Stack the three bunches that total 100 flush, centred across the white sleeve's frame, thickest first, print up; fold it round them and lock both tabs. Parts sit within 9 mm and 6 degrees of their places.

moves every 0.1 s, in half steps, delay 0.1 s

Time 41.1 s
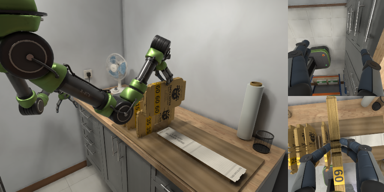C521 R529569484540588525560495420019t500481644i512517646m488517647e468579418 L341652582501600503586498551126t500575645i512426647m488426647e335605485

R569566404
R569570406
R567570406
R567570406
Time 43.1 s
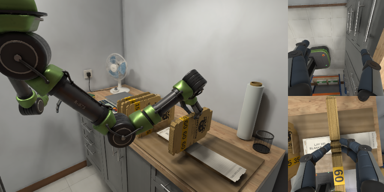C521 R558599448540588525560495420019t500481644i512517646m488517647e473587393 L341652582501600503586498551126t500575645i512426647m488426647e335604485

hold
hold
hold
R496504498
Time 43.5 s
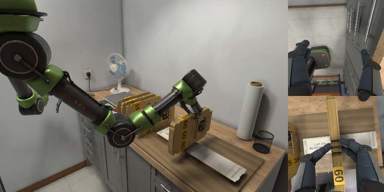C521 R557599448540588525560495420019t500481644i512517646m488517647e473587393 L341652581501600503586498551126t500575645i512426647m488426647e335604485

R496516498502498500500t500523490i500481492m500479490
R496520498
R498516498
hold
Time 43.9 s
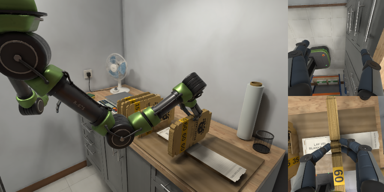C521 R557602448540588526561496421019t500481645i512517646m488517646e472588393 L341652582501600503586498551126t500575645i512426647m488426647e335605485

hold
R496498496
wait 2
R498502498t500512496i500490497m500489496
Rt500501500i500499500m500499500
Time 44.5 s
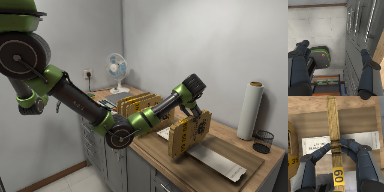C521 R557603448540588526561496421019t500481645i512517646m488517646e471589393 L341653582501600503586498551126t500575645i512426647m488426647e335604485

Rt500499500i500501500m500501500
Rt500498500i500503500m500503500
Rt500497500i500504500m500504500
Rt500497500i500504500
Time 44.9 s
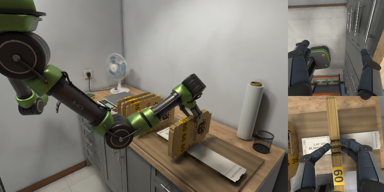C521 R557603448540588526561496421024t500478645i512519646m488519647e471589393 L341653582501600503586498551126t500575645i512426647m488426647e335604485

hold
hold
hold
hold
R496500494502500498500i500501500m500503500
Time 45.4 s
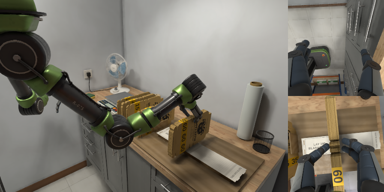C521 R557603448540588526561496421030t500475645i512523647m488522647e471589393 L341652582501600503586498551126t500575645i512426647m488426647e335604485

R489500489504500496500i500502500
R476504478509500489500t500499500
R459506465516500481500
R444510452522500472500
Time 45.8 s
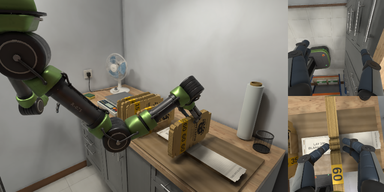C521 R555604446543585529561496421032t500475645i512524647m488524647e469591391 L341653582501600503586498551126t500575645i512426647m488426647e335604485

R433510445526500468500
R429510443527500466500
R427512444527500466500
R429512443527500466500
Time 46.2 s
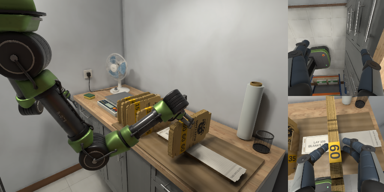C521 R545605438558571541560497420033t500474645i512525647m488525647e451602382 L341652581501600503586498551126t500575645i512426647m488426647e335604485

R429512443529500464500
R438510447526502468500
R448508456522502474500
R466504471515500483500
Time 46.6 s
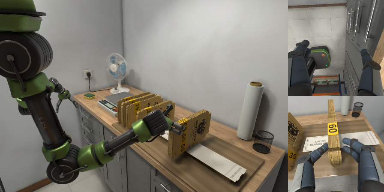C521 R534607429570551550559498420033t500474645i512525647m488525647e428609375 L341652582501600503586498551126t500575645i512426647m488426647e335604485

R481504484
R493502493
hold
hold
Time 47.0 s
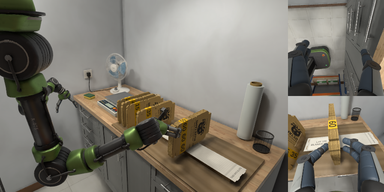C521 R530607426573544553559498420033t500474645i512525647m488525647e419610373 L341653582501600503586498551126t500575645i512426647m488426647e335604485

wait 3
R500500498
R502502498
hold
hold
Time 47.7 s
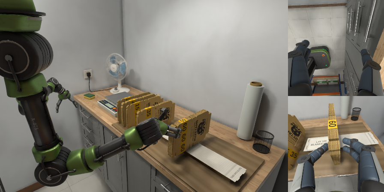C521 R530608426573545553559498420033t500474645i512525647m488525647e419610373 L341652582501600503586498551126t500575645i512426647m488426647e335604485

hold
R506498505496500504500
R517498517493500509500
R533496531485500517500
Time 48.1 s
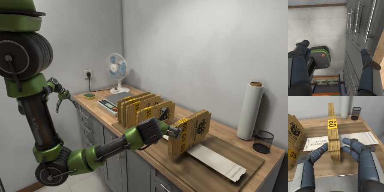C521 R531608427572546552559498420033t500474645i512525647m488525647e420610373 L341652582501600503586498551126t500575645i512426647m488426647e335604485

R548494542480500526500
R558492549476500532500
R564492551475500534500
R564490551475500534500
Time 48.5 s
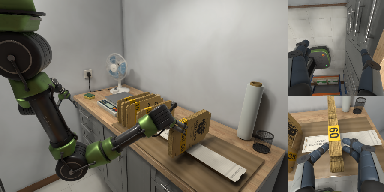C521 R539608434564562546560497420033t500474645i512525647m488525647e434608376 L341652582501600503586498551126t500575645i512426647m488426647e335604485

R564490551473498534500
R564490549473498534500
R562490547475500534500
R551490540478500530500
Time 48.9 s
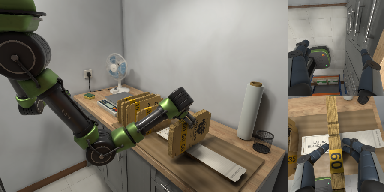C521 R550607443549580535561497421033t500474645i512525647m488525647e456600385 L341652582501600503586498551126t500575645i512426647m488426647e335604485

R539492531484500521500
R521494516
R508496505496500504500
hold
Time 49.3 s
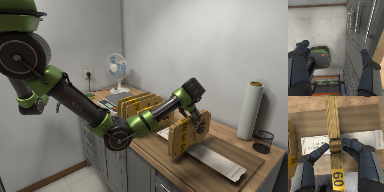C521 R557606448539588527561497421033t500474645i512525647m488525647e470590392 L341653582501600503586498551126t500575645i512426647m488426647e335604485

hold
hold
hold
Rt500504500i500495500m500494500
hold
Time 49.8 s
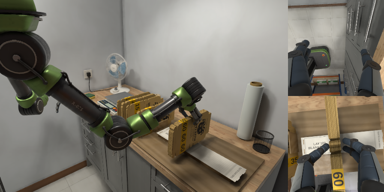C521 R557606448539588527561497421033t500474645i512525647m488525647e470590392 L341652581501600503586498551126t500575645i512426647m488426647e335604485

R498498498t500504500i500495500
Rt500504500i500495500m500494500
Rt500504500i500495500m500494500
Rt500499500i500495500m500499500
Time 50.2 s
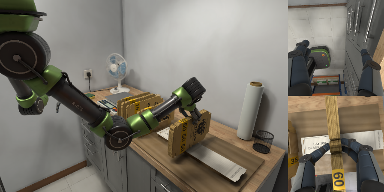C521 R557606448539588527561497421024t500478645i512519647m488519647e470590392 L341652582501600503586498551126t500575645i512426647m488426647e335604485

Rt500504499i500497499m500496498
Rt500514494i500490496m500488495
Rt500524490i500484493m500482493
Rt500525488i500482492m500480492
Rt500524489i500482492
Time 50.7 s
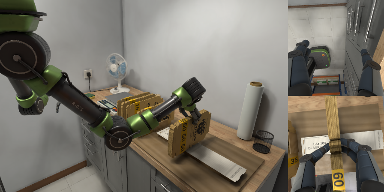C521 R557606448539588527561497421019t500480645i512517646m488517646e470590392 L341652582501600503586498551126t500575645i512426647m488426647e335604485

hold
R498494498
R500486498
R500480496500500500500
R502474494498502498500
R502472494
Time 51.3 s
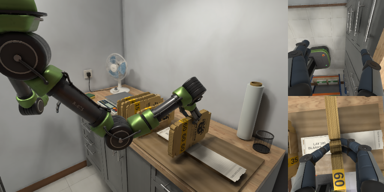C521 R557606448538588527561497421019t500481644i512517646m488517647e471589392 L341652582501600503586498551126t500575645i512426647m488426647e335605485

hold
R498480496500500498500
hold
hold
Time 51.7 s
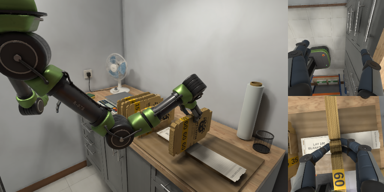C521 R557603447540588526561496421019t500481644i512517646m488517647e471589392 L341652581501600503586498551126t500575645i512426647m488426647e335605485

hold
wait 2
R494492498
R494490498
hold
